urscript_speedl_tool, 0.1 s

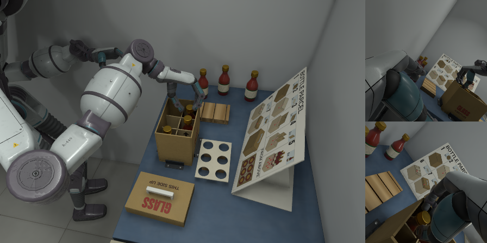R 0 613 675, 20 94 -27, 98 -17 12, 31, tips 22 31 153, 30 85 154, 6 80 153. L -313 631 946, 47 28 -84, -88 24 -41, 119, tips 21 13 152, 30 -130 154, 6 -130 154. Camera 776, -2 72 70, 100 3 0

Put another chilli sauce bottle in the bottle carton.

speedl(in_tool([-0.016, 0.029, -0.125, -0.03, 0.01, -0.08]), a=5) # right
rq_move(181) # right
set_thumb([-0.001, 0.010, -0.005]) # right
set_index([0.000, 0.000, 0.000]) # right
set_middle([0.000, 0.010, -0.003]) # right
speedl(in_tool([0.000, 0.000, 0.000, 0.00, 0.00, 0.00]), a=5) # left
rq_move(0) # left
set_thumb([0.000, 0.000, 0.000]) # left
set_index([0.000, 0.000, 0.000]) # left
set_middle([0.000, 0.000, 0.000]) # left
